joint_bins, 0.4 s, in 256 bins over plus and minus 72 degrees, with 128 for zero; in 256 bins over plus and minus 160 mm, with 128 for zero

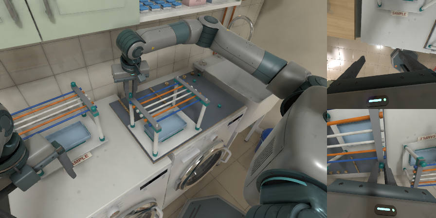R joints 101 10 -90 87 -94 97 -71, 659 2 239, 22 -14 -97, 54 84 0, 19. L joints 115 67 -102 107 -77 98 -140, 533 435 264, 0 0 -100, 0 -100 0, 128. Torso joints 728. Base. Camera 232 421 736, 37 -61 -70, -81 -58 7

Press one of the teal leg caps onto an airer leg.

128 128 128 129 128 128 129 63 128 128 128 128 128 128 128 255 128 128 128 128
